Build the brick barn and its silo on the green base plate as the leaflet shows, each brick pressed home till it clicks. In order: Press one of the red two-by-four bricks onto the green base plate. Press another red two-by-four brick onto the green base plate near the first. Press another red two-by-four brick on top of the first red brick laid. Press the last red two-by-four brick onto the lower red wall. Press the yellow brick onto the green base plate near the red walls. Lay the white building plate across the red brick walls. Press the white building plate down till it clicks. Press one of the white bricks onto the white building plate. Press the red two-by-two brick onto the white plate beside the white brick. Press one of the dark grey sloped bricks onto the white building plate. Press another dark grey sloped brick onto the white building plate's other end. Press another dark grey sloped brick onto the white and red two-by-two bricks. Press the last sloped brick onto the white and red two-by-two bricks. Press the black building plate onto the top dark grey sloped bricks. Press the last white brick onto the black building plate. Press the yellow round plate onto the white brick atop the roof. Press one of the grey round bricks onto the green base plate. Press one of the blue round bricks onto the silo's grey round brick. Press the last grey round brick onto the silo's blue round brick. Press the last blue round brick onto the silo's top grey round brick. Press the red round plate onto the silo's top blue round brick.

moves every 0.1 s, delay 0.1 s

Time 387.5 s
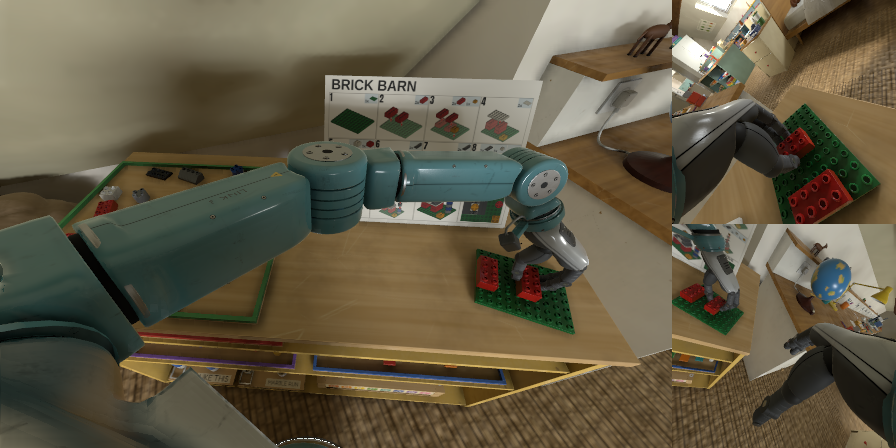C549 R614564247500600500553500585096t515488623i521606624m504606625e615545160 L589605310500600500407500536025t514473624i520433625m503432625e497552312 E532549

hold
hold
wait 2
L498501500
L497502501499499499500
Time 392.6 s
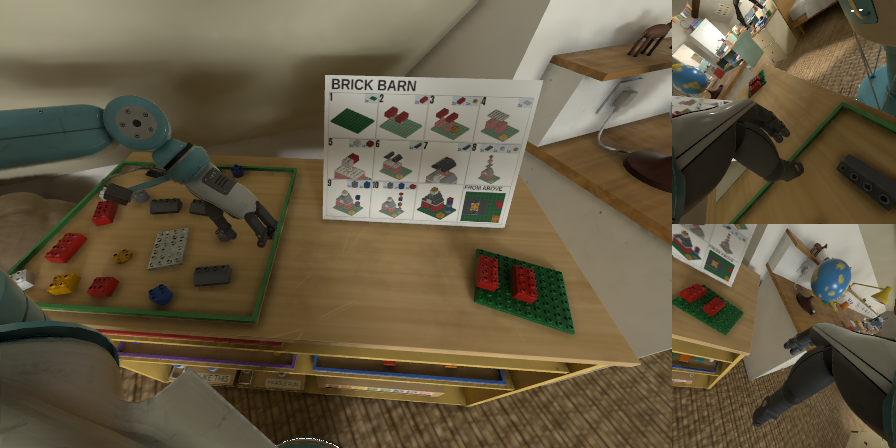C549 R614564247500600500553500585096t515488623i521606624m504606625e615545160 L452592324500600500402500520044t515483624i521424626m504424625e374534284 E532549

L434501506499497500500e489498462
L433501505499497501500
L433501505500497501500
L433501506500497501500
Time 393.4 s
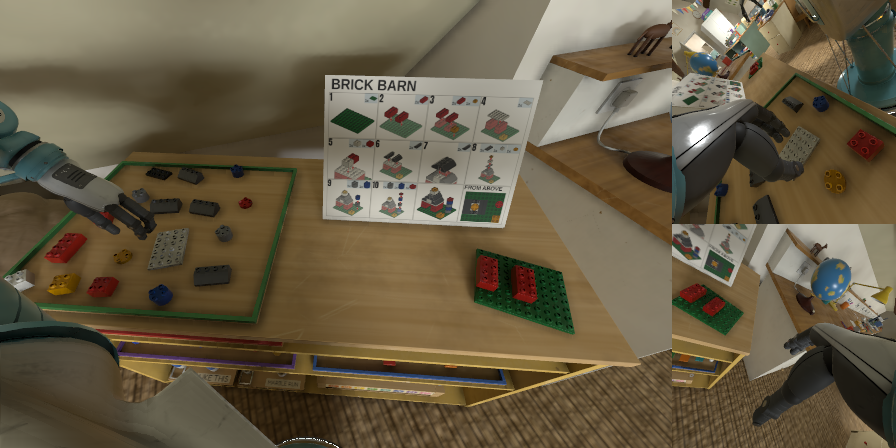C549 R614564247500600500553500585096t515488623i521606624m504606625e615545160 L395593328501600500401501511044t515483624i521424626m504424625e370533266 E532549

L438505505
L444506505500498502500
L453507505
L463508505
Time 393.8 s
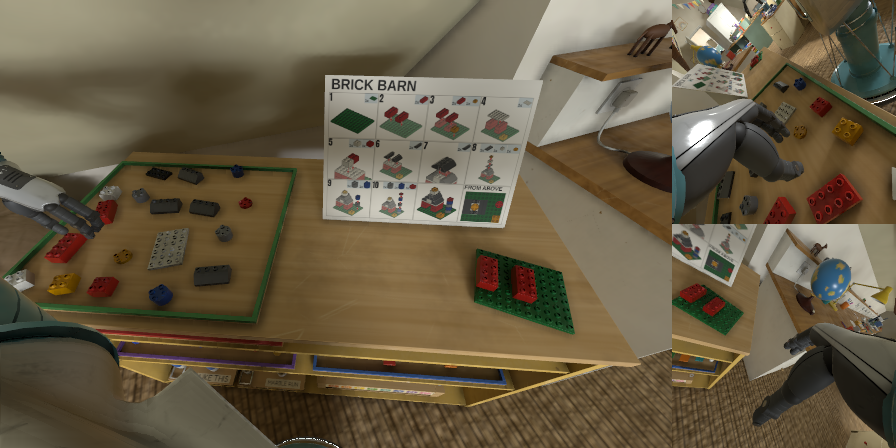C549 R614564247500600500553500585096t515488623i521606624m504606625e615545160 L369595330501600500400501507044t515483624i521424626m504424625e371535273 E532549

L475509504
L485509503
L493506502
hold
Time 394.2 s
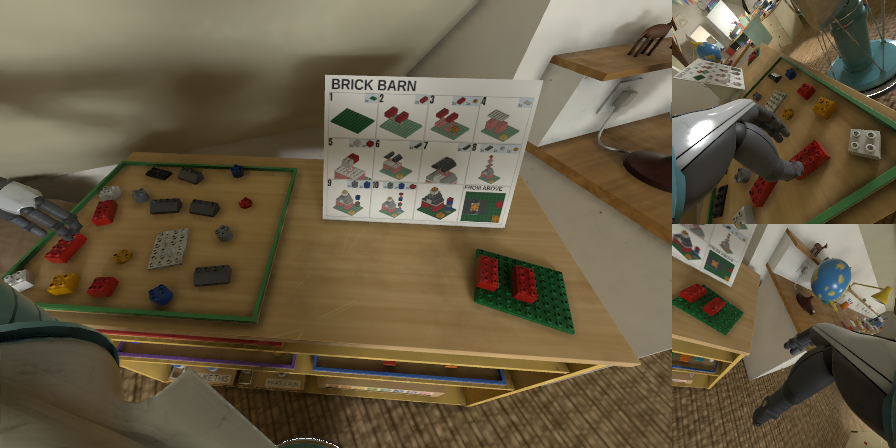C549 R614564247500600500553500585096t515488623i521606624m504606625e615545160 L360598331500600500400500507044t515483624i521424626m504424625e373537280 E532549

hold
L500500500
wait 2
L499503499
L497506498
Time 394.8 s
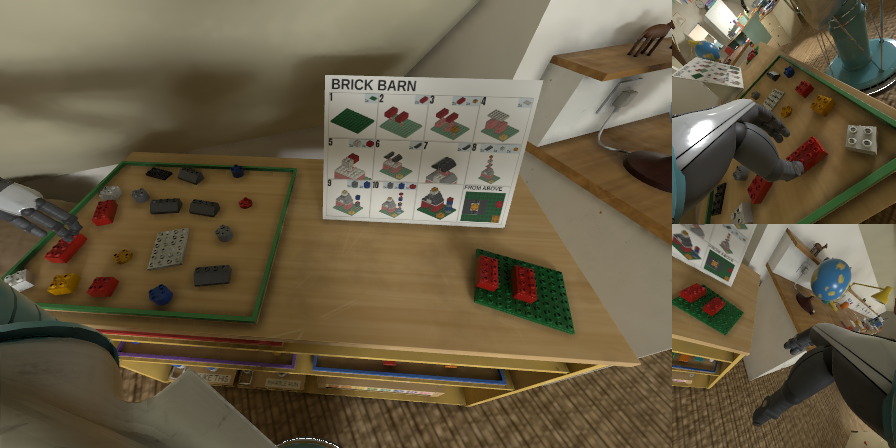C549 R614564247500600500553500585096t515488623i521606624m504606625e615545160 L360599331500600500400500507044t515483624i521424626m504424625e373537280 E532549

L497508499
L497510499
L498512499500499500500
L499512500
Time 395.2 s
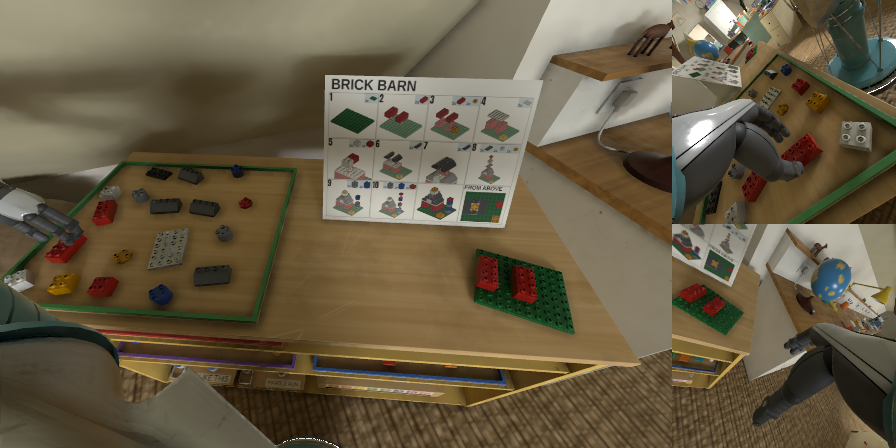C549 R614564247500600500553500585096t515488623i521606624m504606625e615545160 L358603330500600500400500507044t515483624i521424626m504424625e373538281 E532549

L500511500500500500500
L500509500t500497500i501504500m500502500
L500506500t500494500i501506500m500505500
L500504500
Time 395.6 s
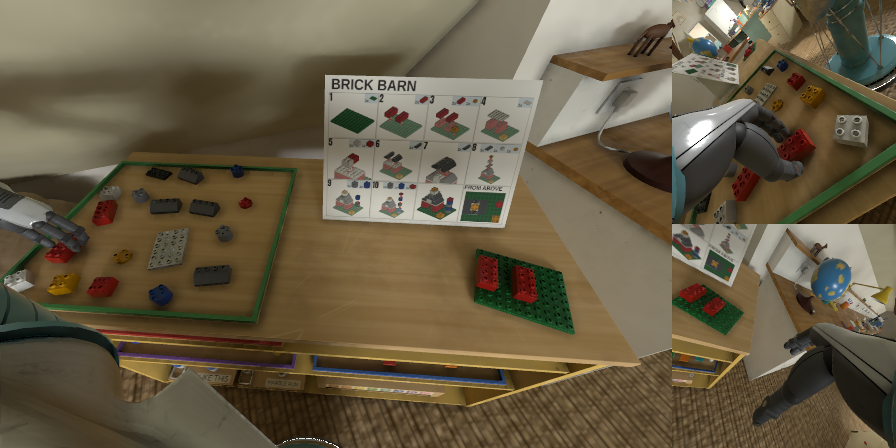C549 R614564247500600500553500585096t515488623i521606624m504606625e615545160 L358607330500600500400500506041t515482624i521426626m504425625e374539282 E532549

Lt500495500i500506500m500505500
Lt500496500i500506500m500505500
Lt500496500i500506500m500505500
Lt500501500i500501500m500505500
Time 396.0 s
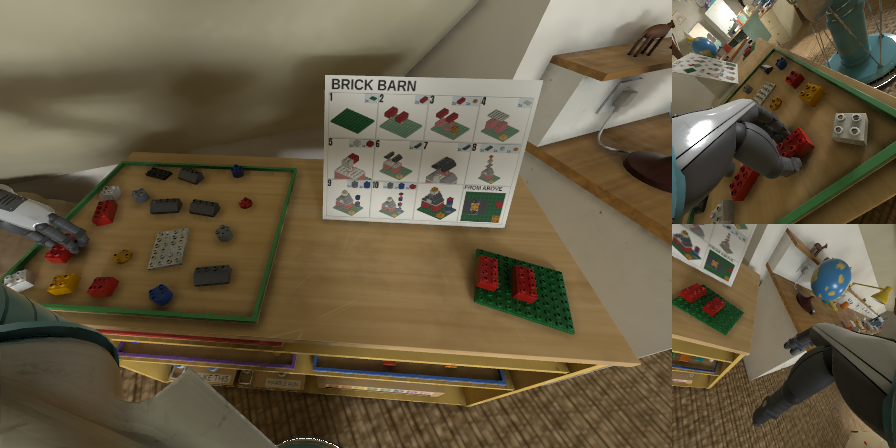C549 R614564247500600500553500585096t515488623i521606624m504606625e615545160 L358608330500600500400500506029t515477624i521432626m504431625e374540282 E532549

Lt500499500i500503499m499500500
Lt501486497i499510497m500503499
Lt503472492i499518494m500506497
Lt504464486i499523491m501511495
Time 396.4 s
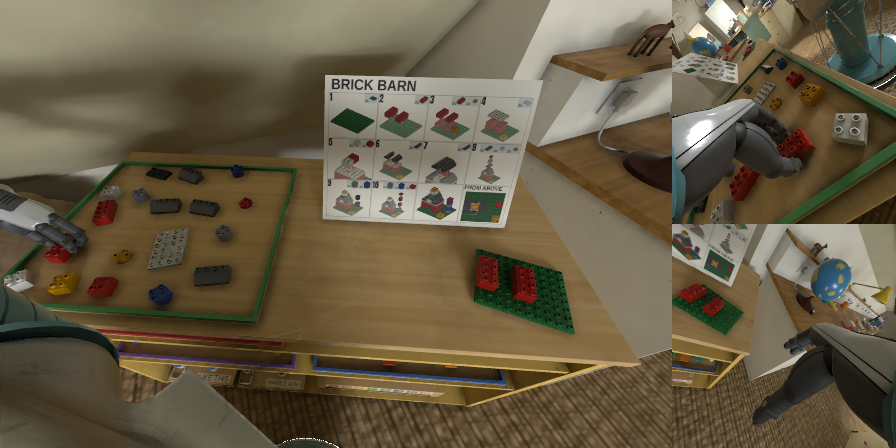C549 R614564247500600500553500585096t515488623i521606624m504606625e615545160 L358608330500600500400500506027t515476624i521434625m504433625e374540282 E532549

L500499500t504466487
L500490500t504466487i498524491m500512496
L503481500m500512496
L517479499
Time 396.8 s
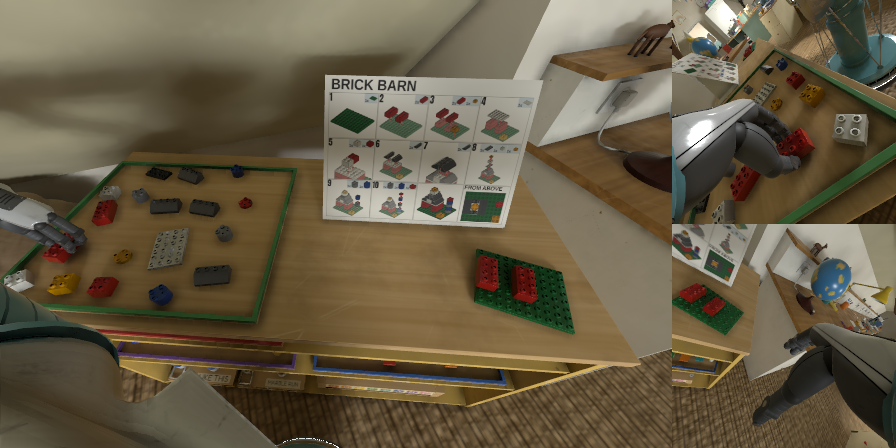C549 R614564247500600500553500585096t515488623i521606624m504606625e615545160 L358605330500600500400500506025t514474624i522434625m504433625e373538281 E532549

L533482497
L549486497500501500500
L561489496500502499500
L567492496500503499500e497497480
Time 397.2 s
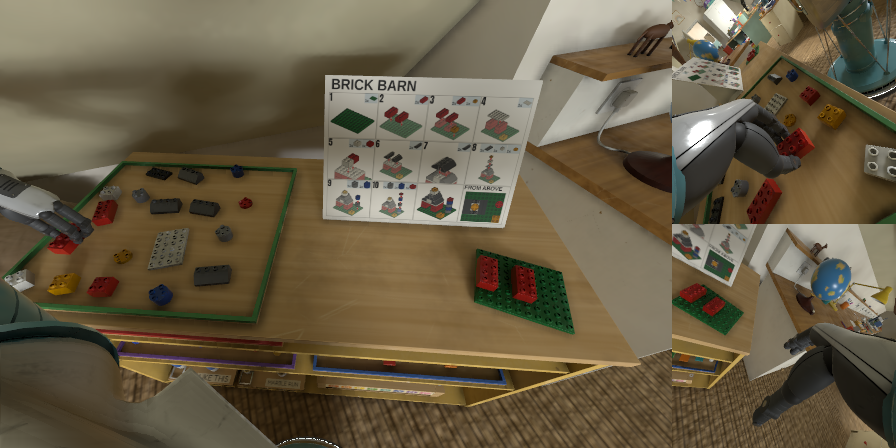C549 R614564247500600500553500585096t515488623i521606624m504606625e615545160 L374598329499600500400499507025t515474624i520434625m504434625e371534269 E532549

L568494496500503499500
L568495496500503499500
L568496495500502499500
L569496495500502498500
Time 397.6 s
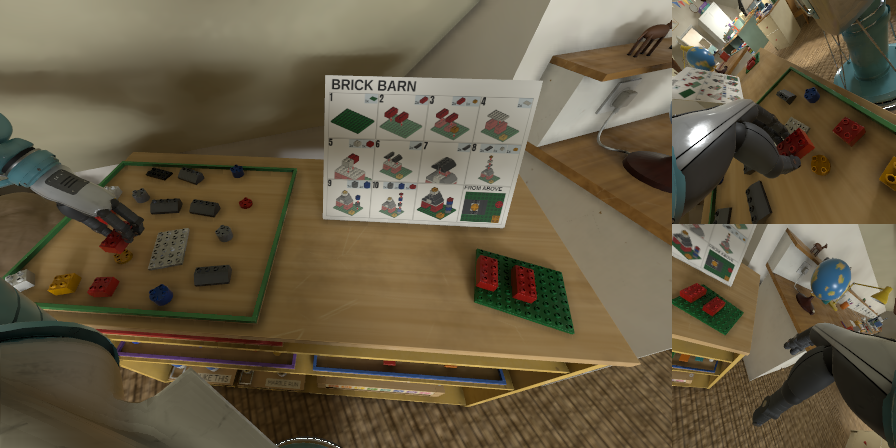C549 R614564247500600500553500585096t515488623i521606624m504606625e615545160 L403595327499600500401499512025t515474624i520434625m504434625e370532266 E532549

L569497496500503498500
L568498496500503499500
L568497496500503499500
L569497496e510508538
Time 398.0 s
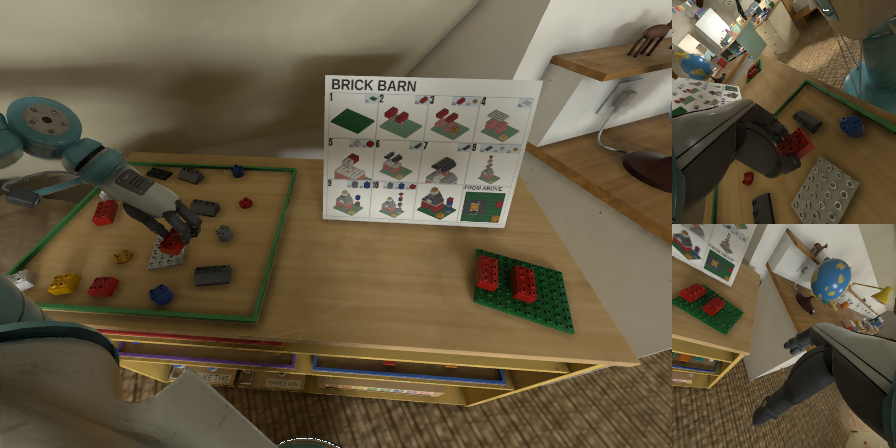C549 R614564247500600500553500585096t515488623i521606624m504606625e615545160 L432594325499600500401499516025t515474624i520434625m504434625e372532276 E532549

L569498496499502499500
L569498496500503499500
L569499495500503499500
L568499495500503499500
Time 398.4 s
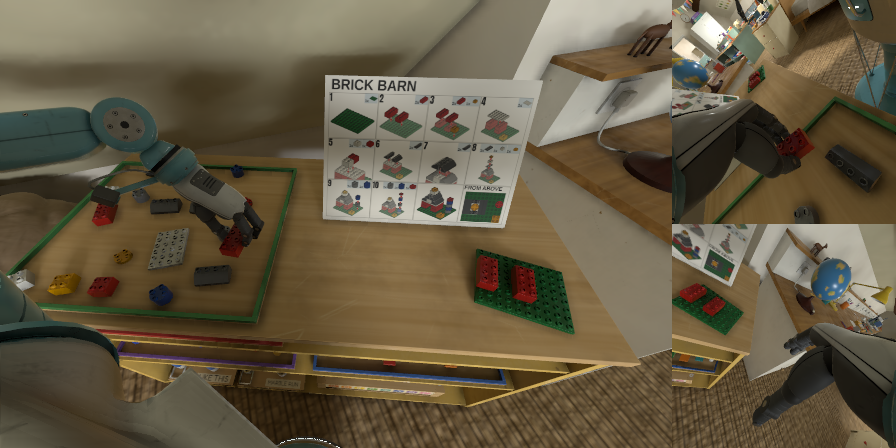C549 R614564247500600500553500585096t515488623i521606624m504606625e615545160 L461593324499600500402499520025t515474624i520434625m504434625e380536297 E532549

L568499496500503499500
L568499495500503499500
L568499495500503499500e554510547
L568499495500503499500e560506542
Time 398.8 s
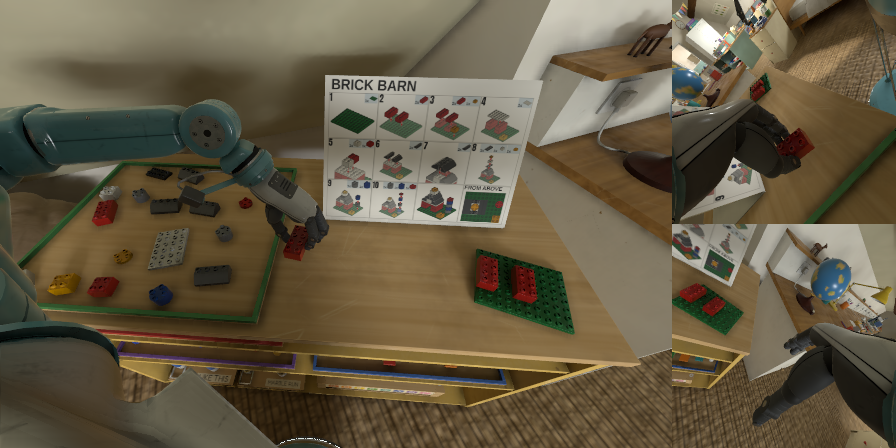C549 R614564247500600500553500585096t515488623i521606624m504606625e615545160 L490592321500600499403500524025t515474624i520434625m504434625e401542319 E532549

L568499496501503500500e564505536
L568500496501503500500e566505529
L568500495500503499500e567504521
L567501495500503499500e568504513
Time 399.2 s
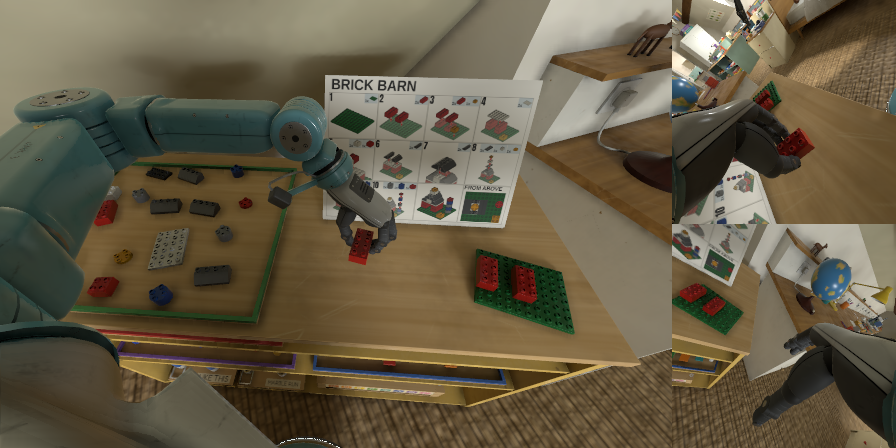C549 R614564247500600500553500585096t515488623i521606624m504606625e615545160 L519592319499600500404500529025t515474624i520434625m504434625e429544332 E532549

L567502496501503499500e568503507
L567503496501503500500e568503500
L567504496500503500500e568503494
L563504496500503499500e563503488
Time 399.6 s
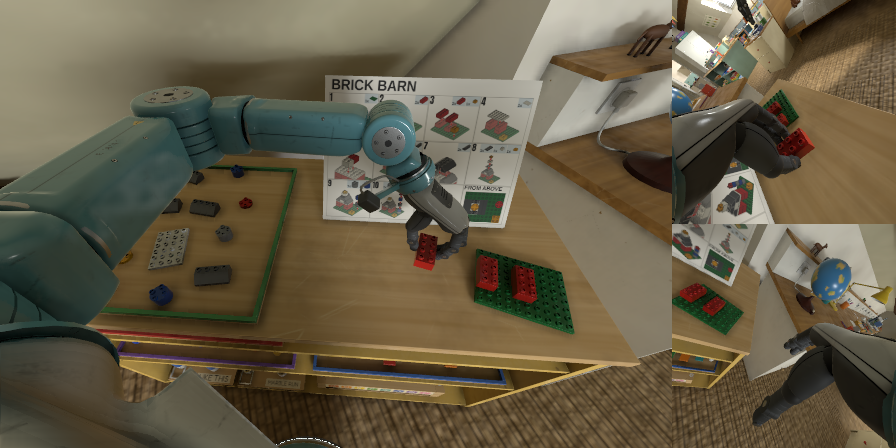C549 R614564247500600500553500585096t515488623i521606624m504606625e615545160 L548593317499600500406499533025t515474624i520434625m504434625e458546332 E532549

L557506497501502499500
L547509498501501499500
L535513499
L520515501
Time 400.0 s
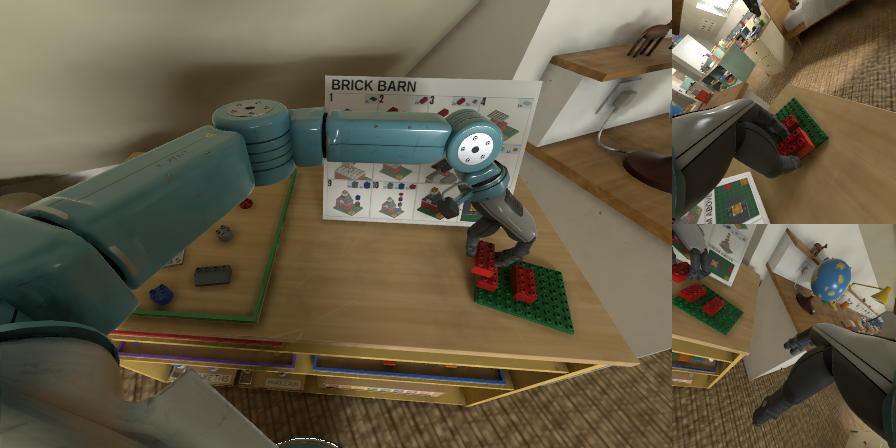C549 R614564247500600500553500585096t515488623i521606624m504606625e615545160 L570596315500600499407500536025t515474624i520434625m504434625e479548325 E532549

L507514502
L501509502
hold
hold
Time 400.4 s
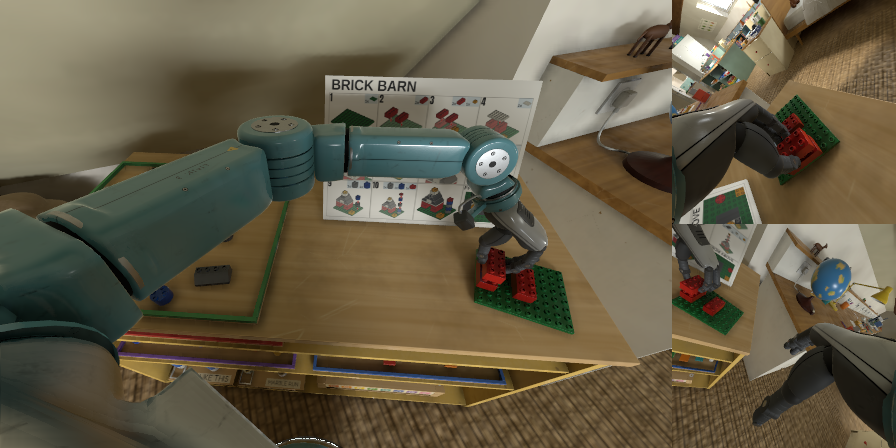C549 R614564247500600500553500585096t515488623i521606624m504606625e615545160 L574601316500600500407500536025t515474624i520434625m504434625e481550324 E532549

hold
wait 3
L500501500
L500503501500499500500
L500504501
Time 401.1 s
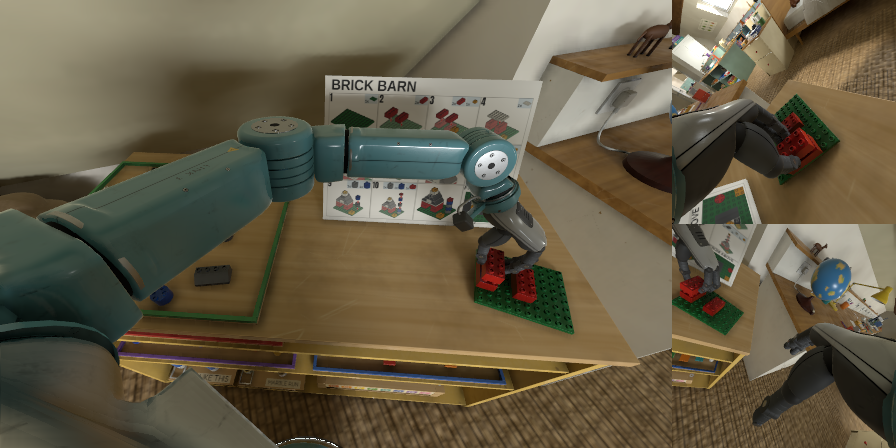C549 R614564247500600500553500585096t515488623i521606624m504606625e615545160 L574601316500600500406500535025t515474624i520434625m504434625e481551324 E532549

L500503500
L501502500500499500500
hold
L501501499500500500500
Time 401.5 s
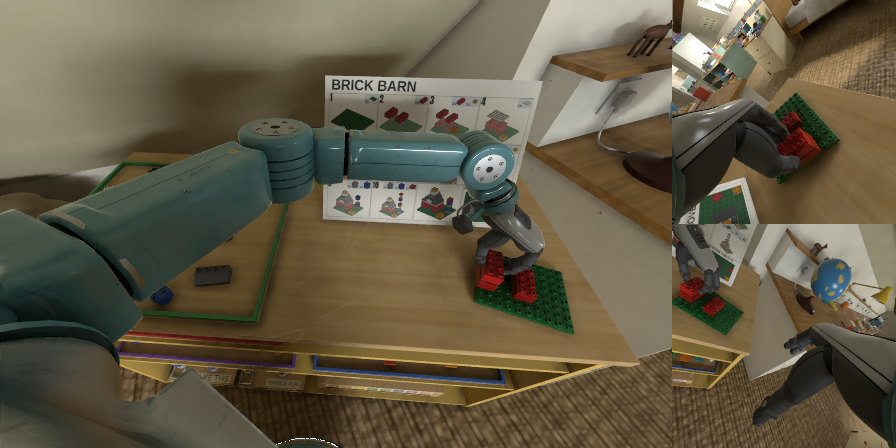C549 R614564247500600500553500585096t515488623i521606624m504606625e615545160 L574602316500600500406500534025t514474624i520435625m504434625e481551324 E532549

L500502499500502500500
L500504499
L499506500500500500500
L499509500
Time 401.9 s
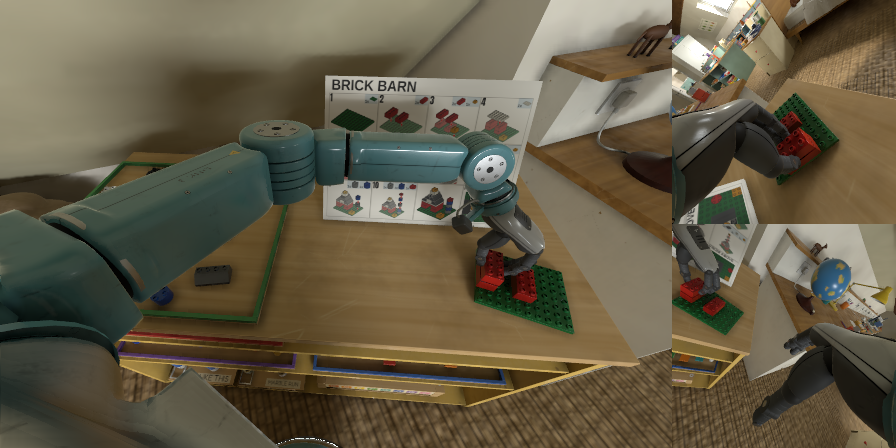C549 R614564247500600500553500585096t515488623i521606624m504606625e615545161 L574603316501600500406501535025t514474624i520435625m504434625e481552324 E532549

L499512500500499501500
L499514500
L499516500500500501500
L498514500
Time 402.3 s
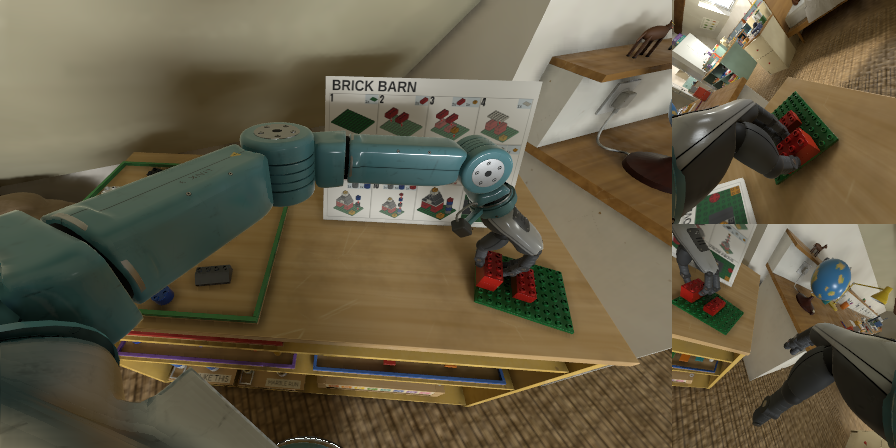C549 R614564247500600500553500585096t515488623i521606624m504606625e615546161 L574604316501600500406501534025t514475624i520435625m504434625e481552324 E532549

L498514500
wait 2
L499507500t502482495i500512496m500505498
L499501500t500501500i500501500m500501500e500495501
L499500500i500499500m500499500e500495501
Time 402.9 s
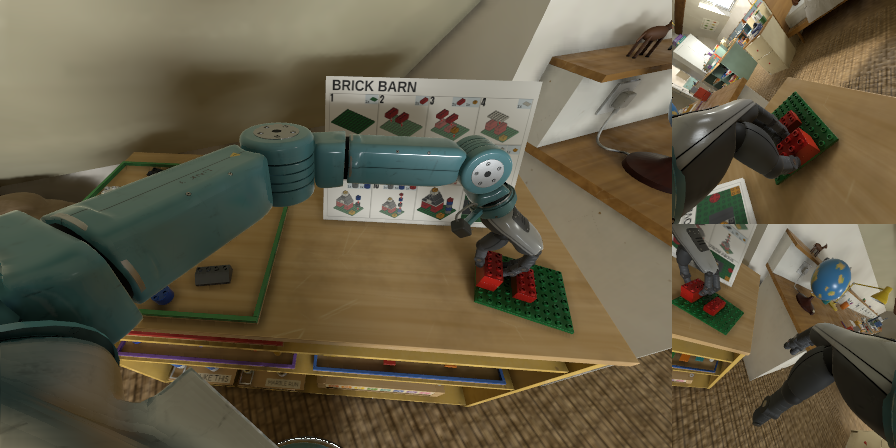C549 R614564247500600500553500585096t515488623i521606624m504606625e615545161 L574603316500600500406500535026t514475624i521435625m504434625e481551324 E532549

L499500500t500501500i500499500m500498500
Lt500501500i500498500m500498500
L500498500t500502500i500498500m500497500
L500490500t501507500i500491500m500492500
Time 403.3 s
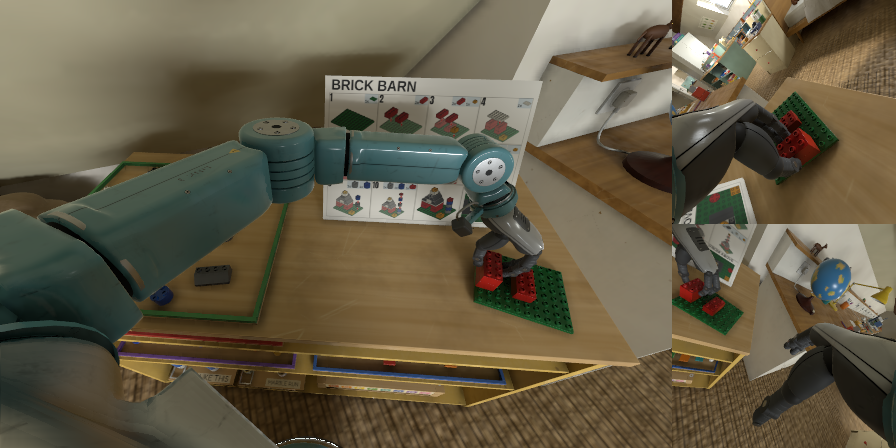C549 R614564247500600500553500585096t515488623i521606624m504606625e615545160 L574603316500600500406500535031t514478624i521432626m504431625e481551324 E532549

L498481501t501502500i500496500m500496500
L486479503t501504500i500494500m500494500
L472480506500499500500t500501500m500498500
L455485510500497500500
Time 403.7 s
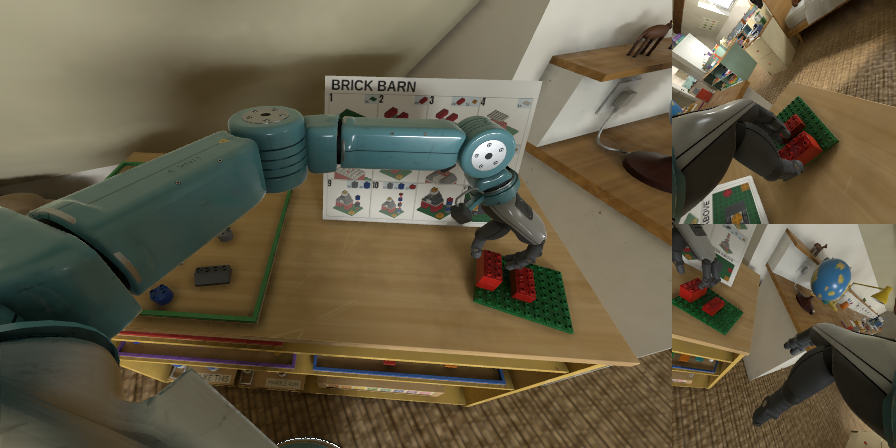C549 R614564247500600500553500585096t515488623i521606624m504606625e615545160 L568595317500600500406500534042t515482624i521425626m504424625e475547328 E532549

L443490511500495500500m500499500e441492519
L436493512499494500500e434493515
L434495513499494501500e433495508
L434497513499494501500e433497501
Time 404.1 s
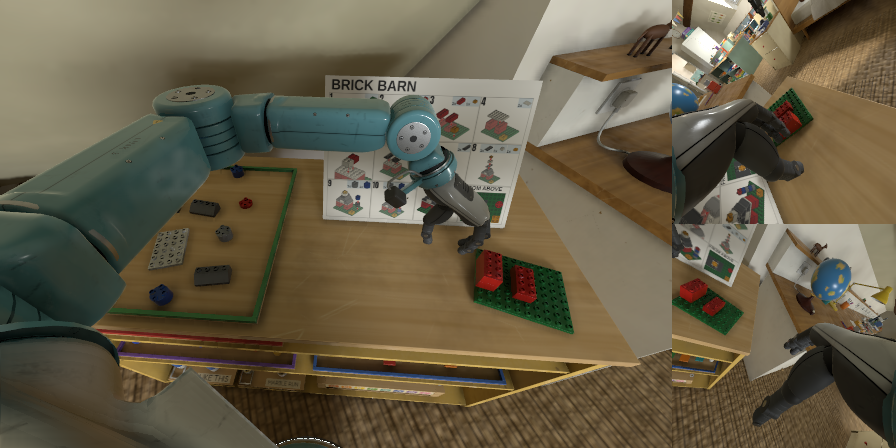C549 R614564247500600500553500585096t515488623i521606624m504606625e615546160 L542591322501600500403500526044t515483624i521424626m504424625e448544334 E532549

L435498513500494501500e433497495
L435499513500493501500e435497489
L435500513499493501500e435496482
L434500513499494500500
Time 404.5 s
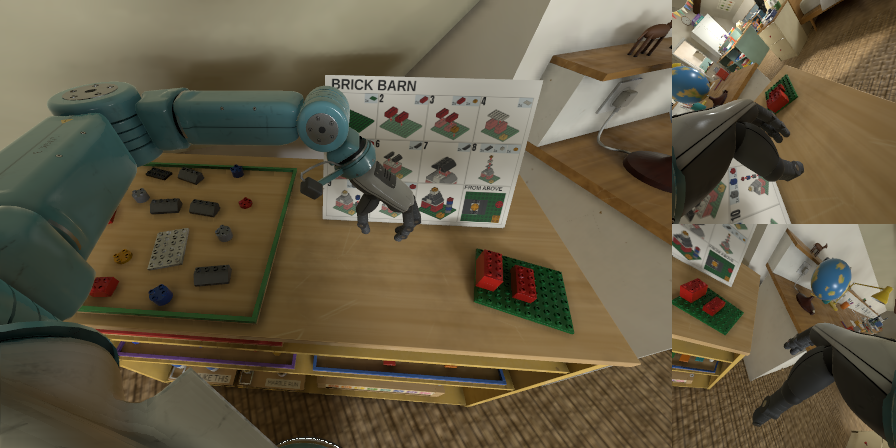C549 R614564247500600500553500585096t515488623i521606624m504606625e615545160 L514590327500600500401500516044t515483624i521424626m504423625e419542329 E532549

L434500513499494500500
L435501513499493501500
L435501513500493501500
L435500513500494501500
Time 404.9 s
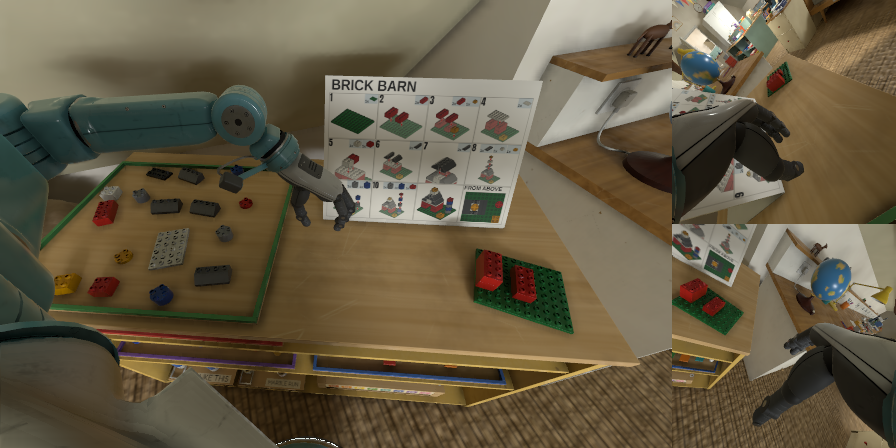C549 R614564247500600500553500585096t515488623i521606624m504606625e615546160 L486590332501600500400501507044t515483624i521424626m504423625e394540314 E532549

L435500513500494501500
L435501513500494501500
L435501514500493501500e473492459
L435502513499493501500e479496462
